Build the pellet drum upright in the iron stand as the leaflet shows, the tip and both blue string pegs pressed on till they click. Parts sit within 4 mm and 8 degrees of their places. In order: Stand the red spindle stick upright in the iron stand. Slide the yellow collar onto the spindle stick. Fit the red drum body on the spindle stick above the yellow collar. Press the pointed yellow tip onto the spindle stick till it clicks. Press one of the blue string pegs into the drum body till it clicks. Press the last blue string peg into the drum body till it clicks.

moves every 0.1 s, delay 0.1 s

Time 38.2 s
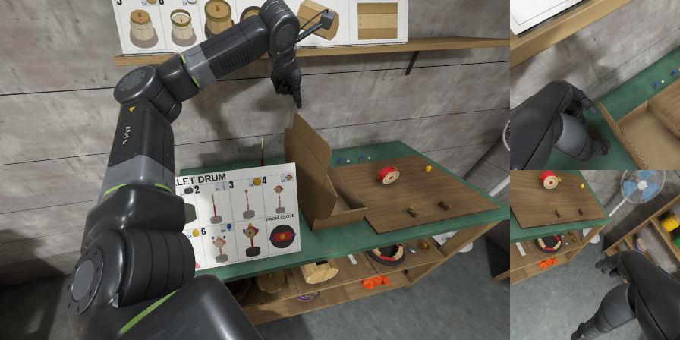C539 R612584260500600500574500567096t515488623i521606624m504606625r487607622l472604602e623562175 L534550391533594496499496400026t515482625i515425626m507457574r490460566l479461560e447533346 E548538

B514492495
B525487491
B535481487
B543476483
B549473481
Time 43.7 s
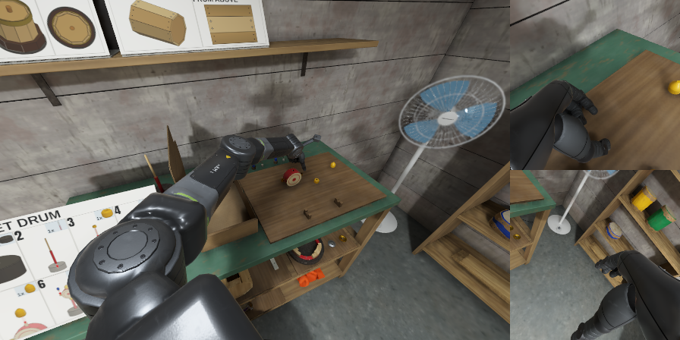C539 R612584260500600500574500567096t515488623i521606624m504606625r487607622l472604602e623562175 L559640427540592498505496400026t515482625i515425626m507457574r490460566l479461560e487572349 E548538

L514497479499499512500
L512498482499499510500e519492495
L508498487500500508500
L503499492
L501498496500500502500
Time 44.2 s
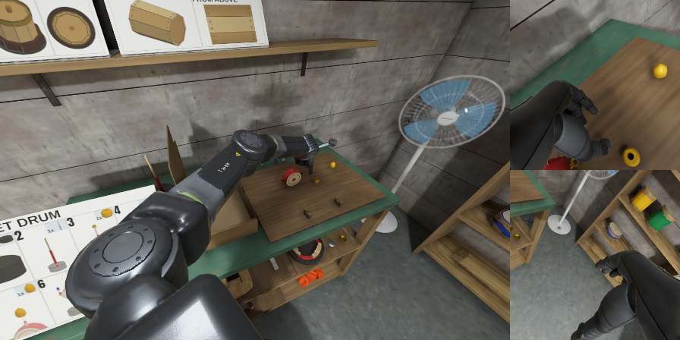C539 R612584260500600500574500567096t515488623i521606624m504606625r487607622l472604602e622562175 L564640419525597498506496400026t515482625i515425626m507457574r490460566l479461560e494569347 E548538

hold
hold
hold
L502498497500496499500
L505496494501492498500
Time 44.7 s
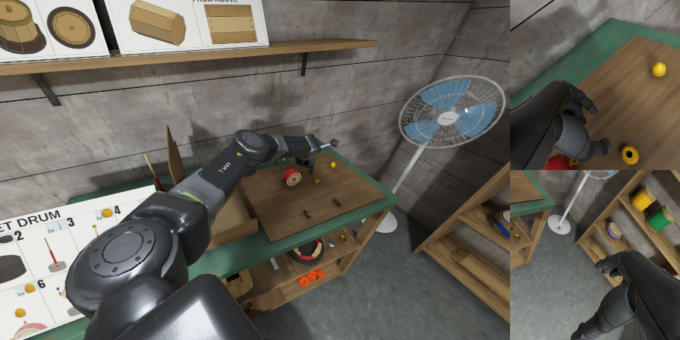C539 R612584260500600500574500567096t515488623i521606624m504606625r487607622l472604602e623562175 L564640418524597498507496400026t515482625i515425626m507457574r490460566l479461560e495568347 E548538

L509494491502488497500
L510494490502485496500
L510495489503482495500
L508496488503482496500
L507498487503482496500
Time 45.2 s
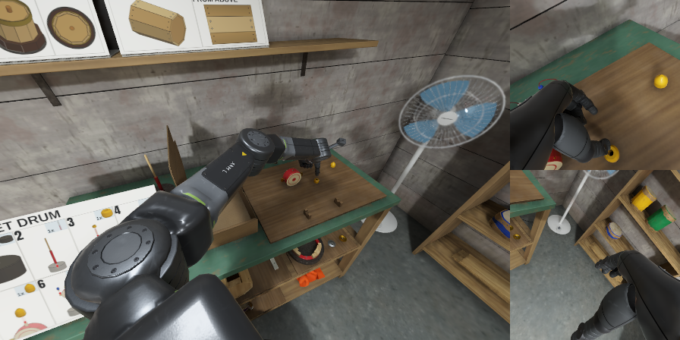C539 R612584260500600500574500567096t515488623i521606624m504606625r487607622l472604602e623562175 L568638415529595506527498404026t515482625i515425626m507457574r490460566l479461560e498567346 E548538

L504499487503482496500
L502501486503482496500
L500502486503482496500e513501494
L499504486502483496500e513502494
L499503488502486497500e511502494
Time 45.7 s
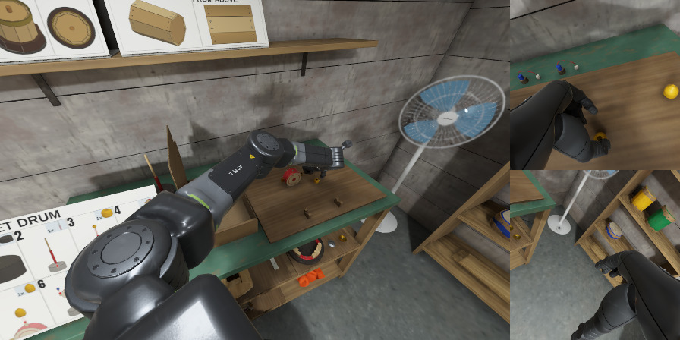C539 R612584260500600500574500567096t515488623i521606624m504606625r487607622l472604602e623562175 L571639409532592522558500418026t515482625i515425626m507457574r490460566l479461560e503567344 E548538

L498503491502489498500
L498502493502492499500
hold
hold
hold
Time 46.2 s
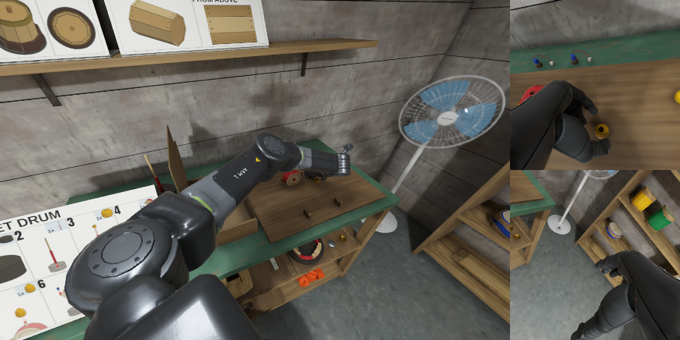C539 R612584260500600500574500567096t515488623i521606624m504606625r487607622l472604602e623562175 L570640406530591529569500428026t515482625i515425626m507457574r490460566l479461560e507568342 E548538

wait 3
L498499500
hold
hold
L499499499
hold
hold
L499506500t500494500i500506500
L500513500
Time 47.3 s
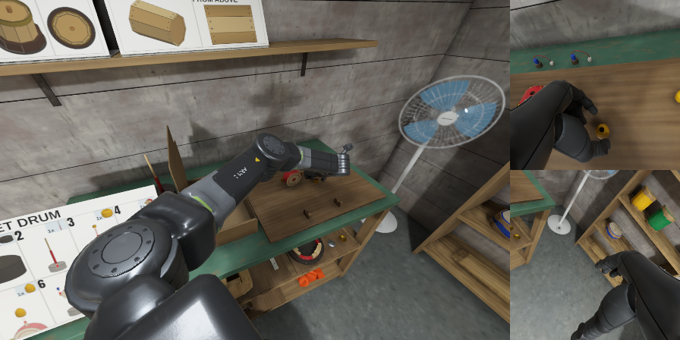C539 R612584260500600500574500567096t515488623i521606624m504606625r487607622l472604602e623562175 L570640406530591529569500428026t515482625i515425626m507457574r490460566l479461560e506568342 E548538

L500516499t500494500i500506500
L500512500t500495500i500507500
L499506500t500495500i500507500
L499502499t500495500i500507500
Lt500494500i501507500
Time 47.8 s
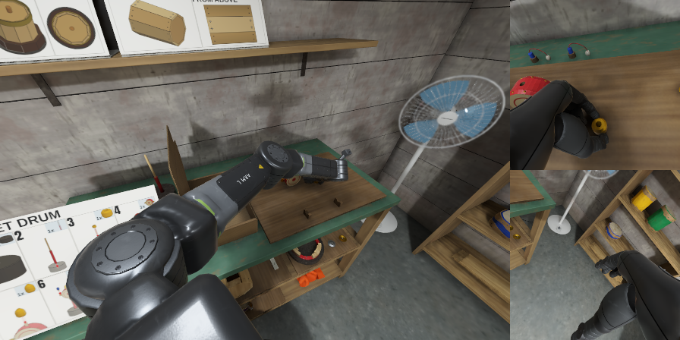C539 R612584260500600500574500567096t515488623i521606624m504606625r487607622l472604602e622562175 L570646406530591529569500428012t515473625i515435626m507457574r490460566l479461560e508573340 E548538

Lt500494500i501507500
Lt500496498i501506498
Lt501492497i501509496m500500497r500500497l500500497
Li501508497
Lt501489498i501509498m500500497r500500497
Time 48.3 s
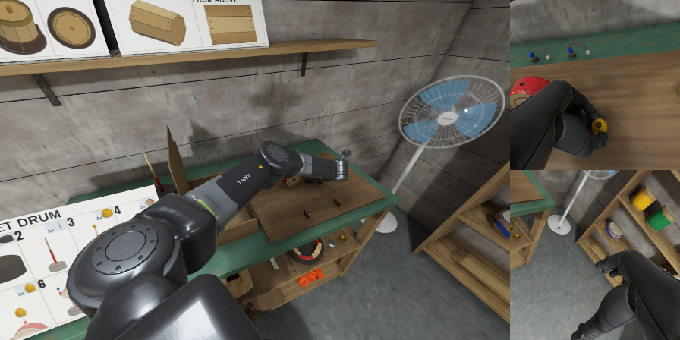C539 R612584260500600500574500567096t515488623i521606624m504606625r487607622l472604602e623562175 L570646406530591529569500428009t515472624i515439625m507457573r490460564l479461558e508573340 E548538

Lm500500497r500500497l501500498
hold
Li502510497m500500497r500500497l501499498
L499492500m500500497r500500497l500500498
L499480499
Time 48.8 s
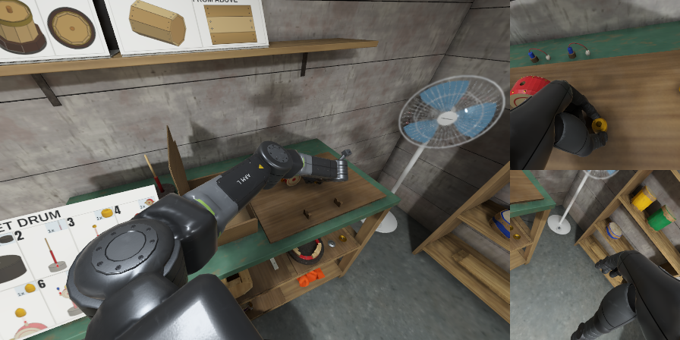C539 R612584260500600500574500567096t515488623i521606624m504606625r487607622l472604602e623562175 L570646406530591529569500428008t515471625i516438626m507456569r490460560l479460555e508573340 E548538

L498464498501501500500m500500497r500499498l500499498
L497451495503504501500e484465513
L496443492507508503500
L495440489510511504500
L494441488511513505500m500499499r500499499
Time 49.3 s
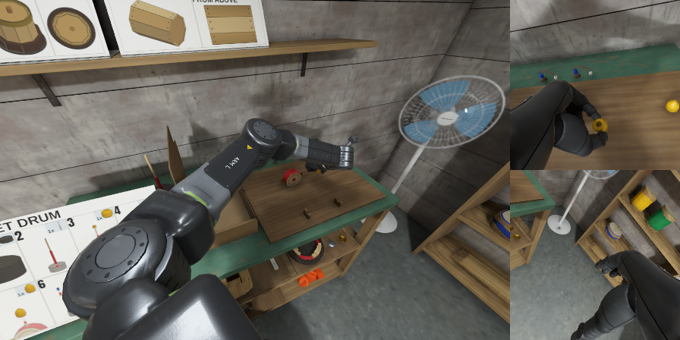C539 R612584260500600500574500567096t515488623i521606624m504606625r487607622l472604602e623562175 L570626404530589533563507423008t515471625i516439626m507456565r490459558l479459553e502560345 E548538

Re500500501 L493441488511513505500e475462506
L490442488510512504500e473463504
L486441488509511503500e468465503
L482442490507510502500e464469502
L479443491506509500500
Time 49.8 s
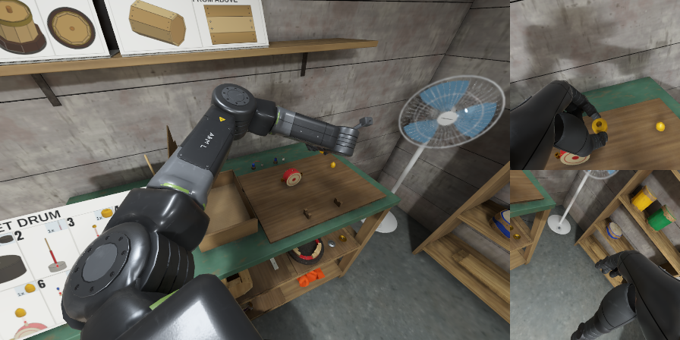C539 R612584260500600500574500567096t515488623i521606624m504606625r487607622l472604602e623562175 L565597399532585542545525414009t515471625i516439626m507455564r490458557l479459552e487542348 E548538

L475444493504507499500
L473445494502506498500
L471446494501506498500e456483496
L469448495500505498500e457485494
L469449495500504497500t502490497i501510497e459489493
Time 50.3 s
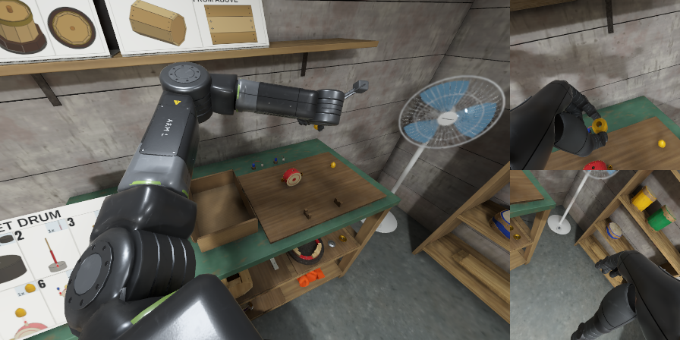C539 R612584260500600500574500567096t515488623i521606624m504606625r487607622l472604602e623562175 L553569395539582542535529411009t515471625i516439626m507455564r490458557l479459552e467531348 E548538

L472454496500504497500e464495493
L477462496500503497500e471498494
L483472497499502498500e480498495
L489482498
hold
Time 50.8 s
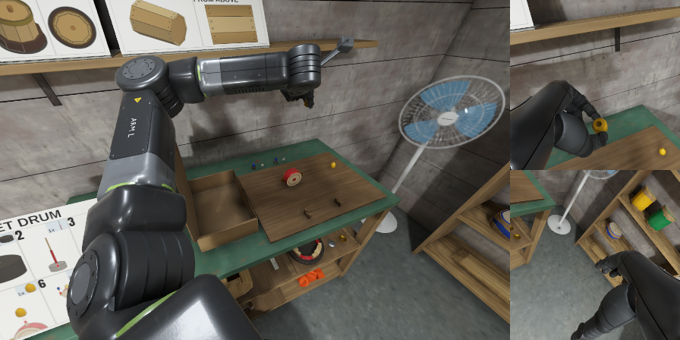C539 R612584260500600500574500567096t515488623i521606624m504606625r487607622l472604602e623562175 L542551394545580539532526409009t516471624i516439626m507455564r490458557l479459552e450528345 E548538

L499497499
hold
hold
hold
B495503504
B485509511
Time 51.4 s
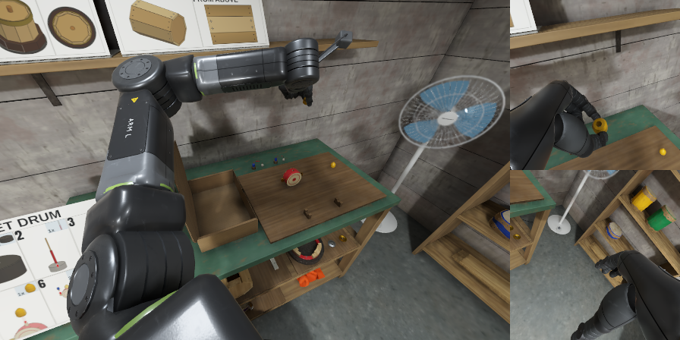C539 R612584260500600500574500567096t515488623i521606624m504606625r487607622l472604602e623562175 L541550394545580539532526409009t516471624i516439626m507455564r490458557l479459552e449528344 E548538

B474515518
B464521525
B455525531
B449529535
B445531538
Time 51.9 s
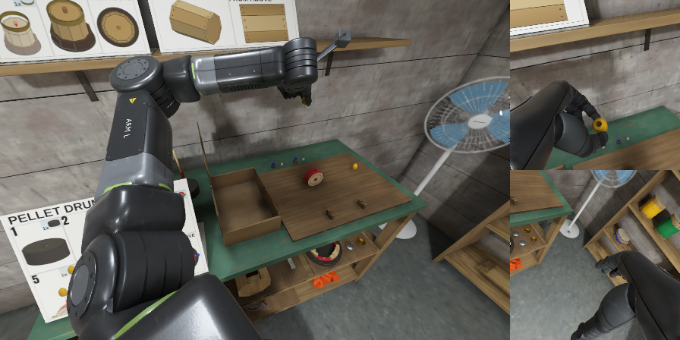C539 R611584260500600500574500567096t515488623i521606624m504606625r487607622l472604602e622562174 L540549393545580539532526409009t516471624i516439626m507455564r490458557l479459552e447528344 E548538

B444531540
B444530540
B447529538
B451528535
B459524529
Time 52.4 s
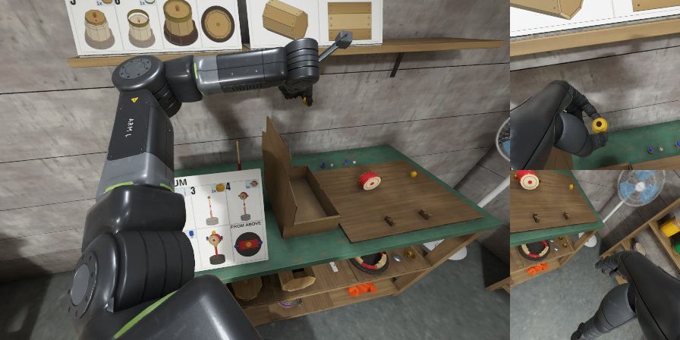C539 R612584260500600500574500567096t515488623i521606624m504606625r487607622l472604602e623562175 L541550394545580539532526409009t516471624i516439626m507455564r490458557l479459552e449528344 E548538

B467519523
B476513517
B487507509
hold
hold
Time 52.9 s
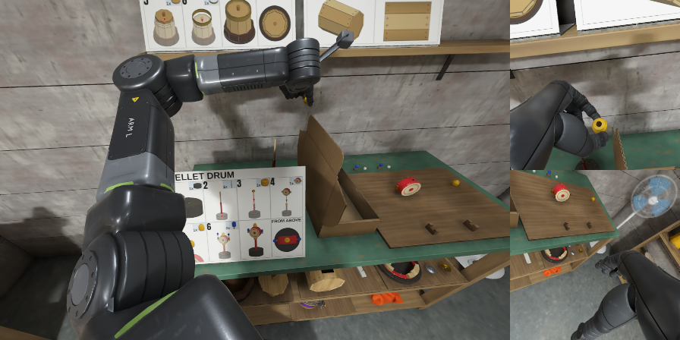C539 R613583260500600500574500567096t515488623i521606624m504606625r487607622l472604602e625562175 L542549394545580539532526409009t516471624i516439626m507455564r490458557l479459552e452527345 E548538

hold
hold
hold
hold
hold
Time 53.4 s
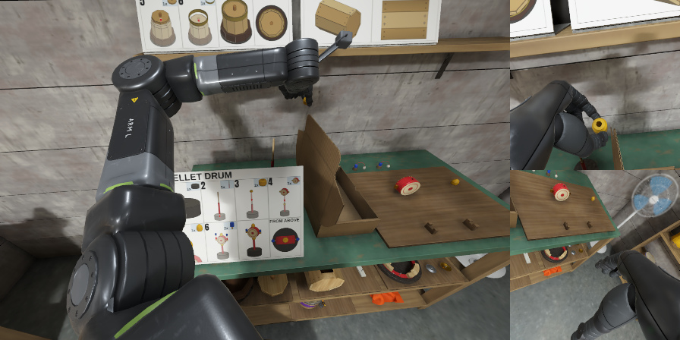C539 R612584260500600500574500567096t515488623i521606624m504606625r487607622l472604602e623562175 L541550394545580539532526409009t516471624i516439626m507455564r490458557l479459552e449528344 E548538

hold
hold
L494507504499501500500
L487516510497501501500
L480528517495502501500
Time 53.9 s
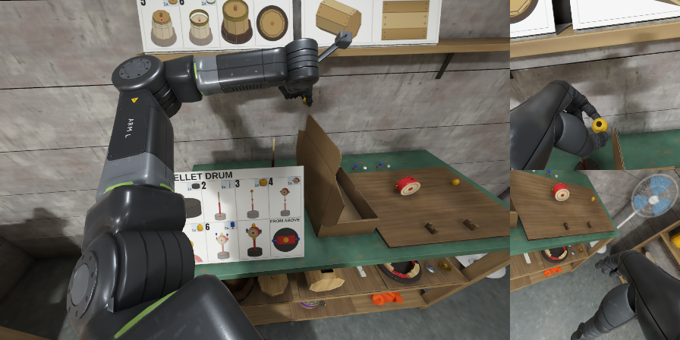C539 R612584260500600500574500567096t515488623i521606624m504606625r487607622l472604602e623562175 L540550394545581539532526409009t516471624i516439626m507455564r490458557l479459552e448528345 E548538

L476534521493503502500
L474539523491504502500
L474540524490504503500e482518499
L475540524490504503500e485514498
L477539523490504503500
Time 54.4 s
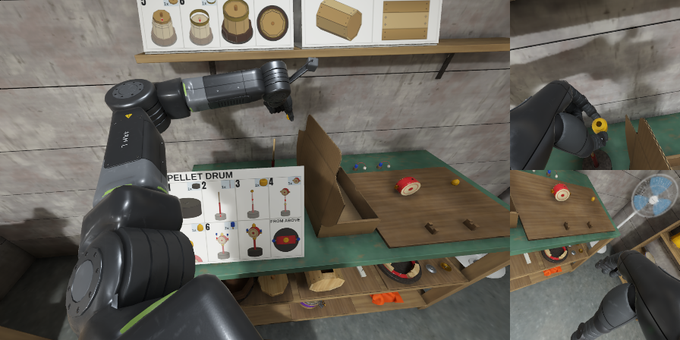C539 R612584260500600500574500567096t515488623i521606624m504606625r487607622l472604602e623562175 L529568404544586525526515405009t516471624i516439626m507455564r490458557l479459552e439538345 E548538

L479537521491504502500
L483534517493503502500
L489527510495502501500
L494520505
L498510501
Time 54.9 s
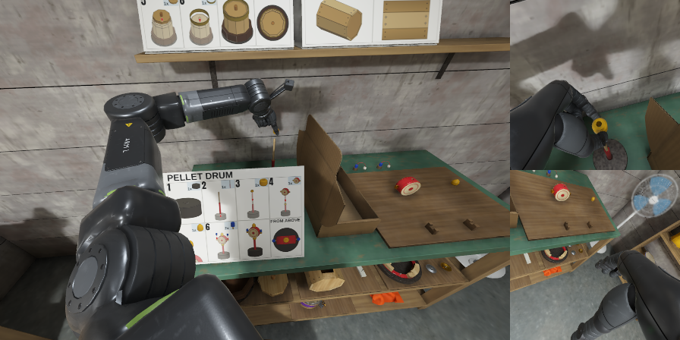C539 R612584260500600500574500567096t515488623i521606624m504606625r487607622l472604602e623562175 L520586413541590510520502402009t516471624i516439626m507455564r490458557l479459552e436544345 E548538

hold
L501498498
hold
hold
hold
hold
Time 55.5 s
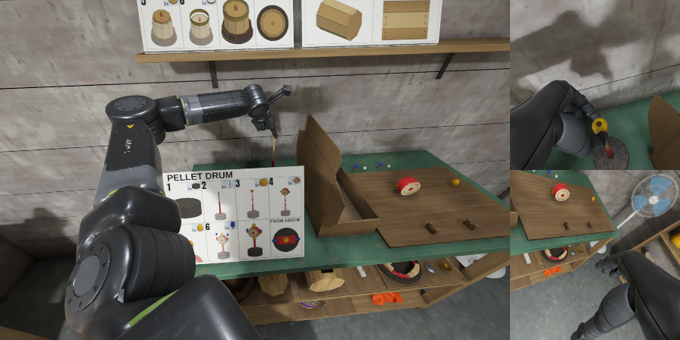C539 R612584260500600500574500567096t515488623i521606624m504606625r487607622l472604602e623562175 L519589414541590510520501402009t516471624i516439626m507455564r490458557l479459552e435545345 E548538

L501498498
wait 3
L500500499t500491498
L499502498501500501500
L499504498
L499505498
L499505499501500500500
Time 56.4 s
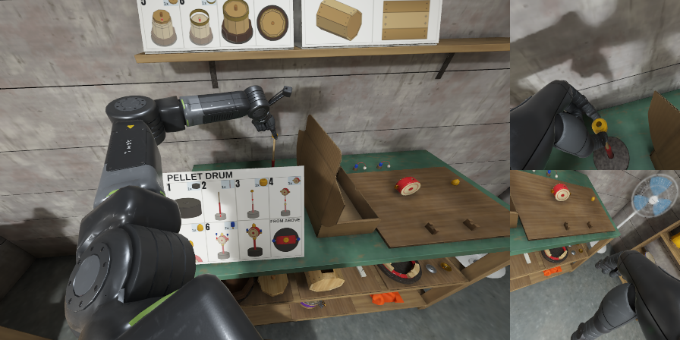C539 R612584260500600500574500567096t515488623i521606624m504606625r487607622l472604602e623562175 L519590414541591510520502402009t515471625i516439626m507455564r490458557l479459552e435545345 E548538

L500505499
L500505499
hold
hold
hold
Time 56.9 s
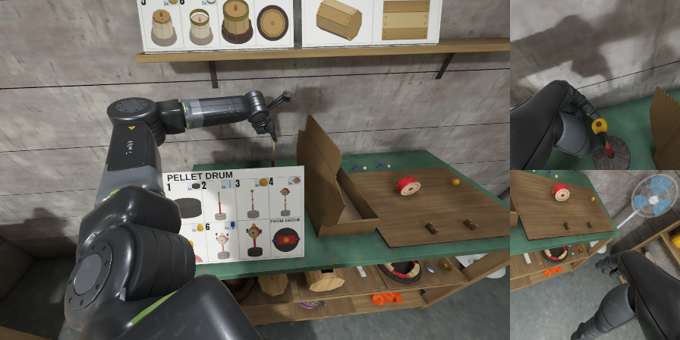C539 R612584260500600500574500567096t515488623i521606624m504606625r487607622l472604602e623562175 L519593414541591511520503402009t515471625i516439626m507455564r490458557l479459552e435546345 E548538

L500511498
L500525498
L500536499t502490498
L500537499
L500537499
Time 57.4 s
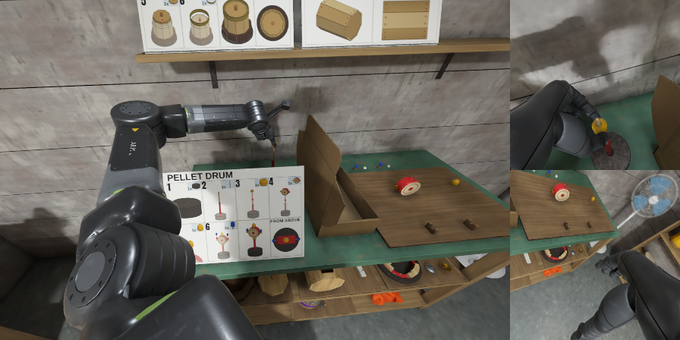C539 R612584260500600500574500567096t515488623i521606624m504606625r487607622l472604602e623562175 L519602414541591511520503402009t515471625i516439626m507455564r490458557l479459552e436548346 E548538

L500536498
L500529498e503512503
L499519499
L499509499
hold
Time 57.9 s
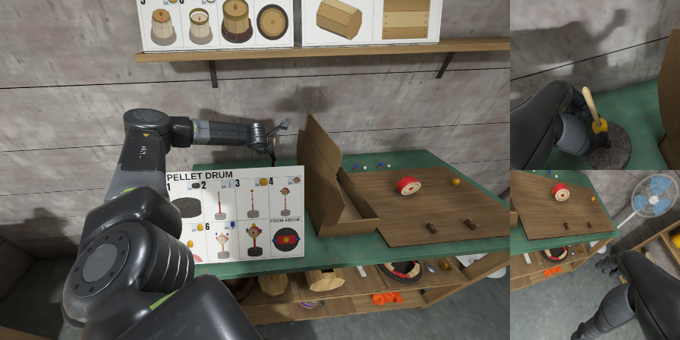C539 R612583260500600500574500567096t515488623i521606624m504606625r487607622l472604602e623562175 L519617413541591511520503402009t516471625i516439626m507455564r490458557l479459552e438553347 E548538

hold
hold
hold
Lt500495499i500505499
L500497499t499500500i500501500
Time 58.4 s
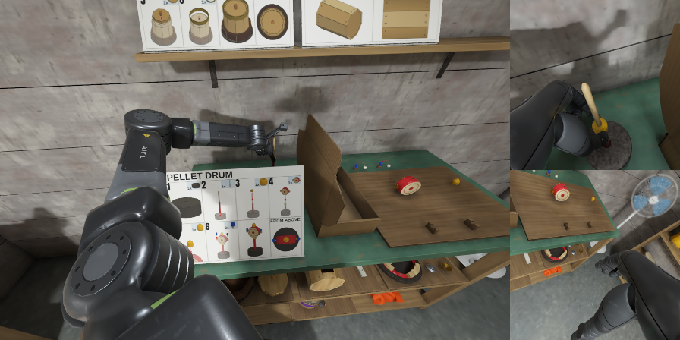C539 R612583260500600500574500567096t515488623i521606624m504606625r487607622l472604602e623562175 L519618413541591511520503402009t516471625i516439626m507455564r490458557l479459552e438553347 E548538

L500487499t500501500i500499500
L500474499t500502500i500499500
L500457499t501502500i500498500
L500447499t501503500i500497500
L501441498t500507499i500491499m500500502r500501502l500501502
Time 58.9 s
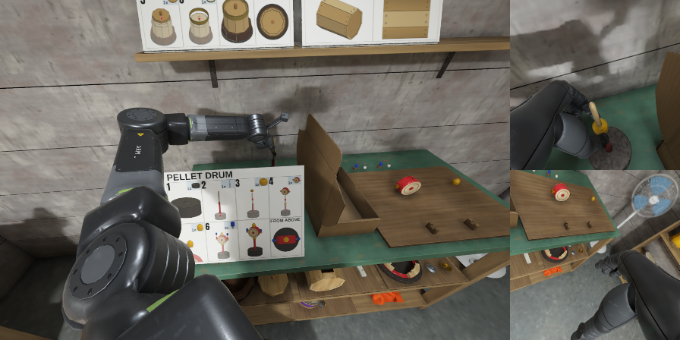C539 R612583260500600500574500567096t515488623i521606624m504606625r487607622l472604602e623562175 L519607413541591511520503402013t516474625i515436626m507455564r490458557l479459552e436552346 E548538

L502442496499501500500t500511499i500487499m500499504r500501504
L505445488498505497500t499514499i499484499m499501507l500501505e494489496
L509449479497509495500t500509500i500489500m499501507l500501504e492490495
L512453471495513493500r500500502l500501504e491493495
L515456466494515492500m500500503r500500502l500500502e493496496
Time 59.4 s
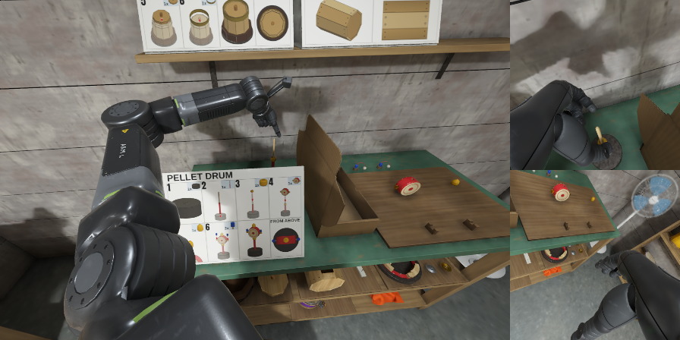C539 R612584260500600500574500567096t515488623i521606624m504606625r487607622l472604602e623562175 L522581408546589505512499401035t515488624i515419625m506456572r490459562l478461557e433547344 E548538

L517458465493515491500t500499500l501500502e495496497
L520460465493514492500r500500502e501492499
L525461467492512495500r500500502e510486502
L531463469491510497500e520481505
L534469474490506501500r500500502e530476507
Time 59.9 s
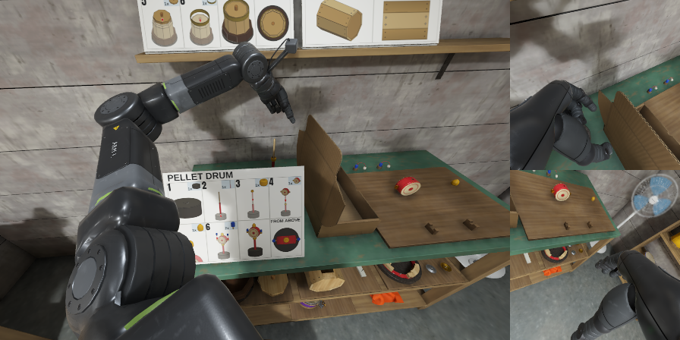C539 R612584260500600500574500567096t515488623i521606624m504606625r487607622l472604602e623562175 L532561391555582483488487402035t515488624i515418626m506456574r490459565l479461560e433544343 E548538

L535475478490503503500r500501501
L530483485492501504500
L522490491494500504500
L511494496497499503500
L503497498
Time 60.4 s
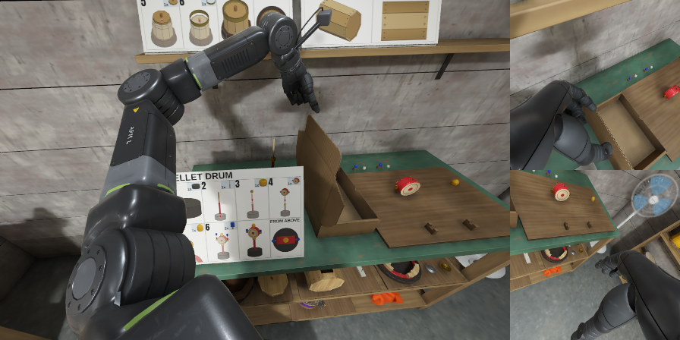C539 R612584260500600500574500567096t515488623i521606624m504606625r487607622l472604602e623562175 L546552383550581469486473405035t515488624i515418626m506456574r491460566l479461560e447534346 E548538

hold
hold
hold
hold
hold
B505497499
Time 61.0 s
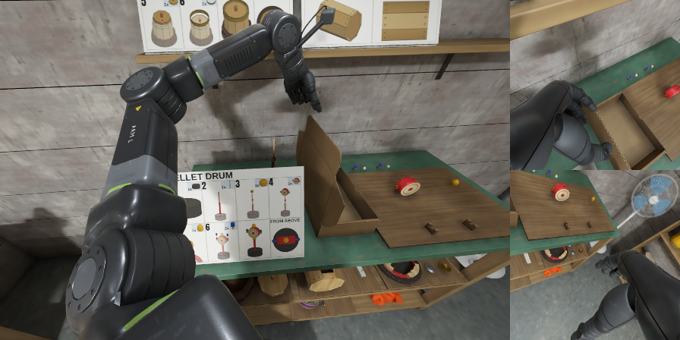C539 R612584260500600500574500567096t515488623i521606624m504606625r487607622l472604602e623562175 L546552383549581470486473405035t515488624i515418626m506456574r491460566l479461560e449533346 E548538

B513491497
B522484495
B530479493
B538473491
B545468489
